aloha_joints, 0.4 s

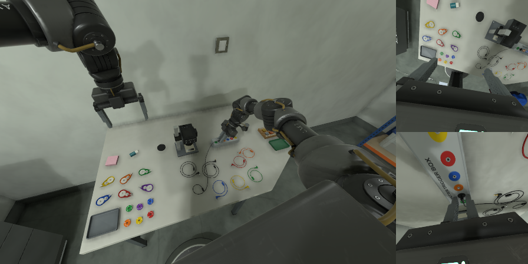R joints 72 35 -105 37 -56 37 16, 613 -397 51, 5 46 -89, -99 11 0, 18. L joints 122 1 -112 76 -78 36 163, 562 52 410, 0 0 -100, 0 -100 0, 110. Torso joints 790. Camera 125 -31 728, 64 -27 -72, -39 -92 0
[2.121, 0.019, -1.955, 1.327, -1.354, 0.621, 2.839, 1.00, 1.264, 0.610, -1.836, 0.642, -0.969, 0.654, 0.278, 0.16, 0.790]

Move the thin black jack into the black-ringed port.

[2.120, 0.020, -1.955, 1.329, -1.353, 0.620, 2.841, 1.00, 1.276, 0.627, -1.825, 0.670, -0.983, 0.641, 0.279, 0.53, 0.791]
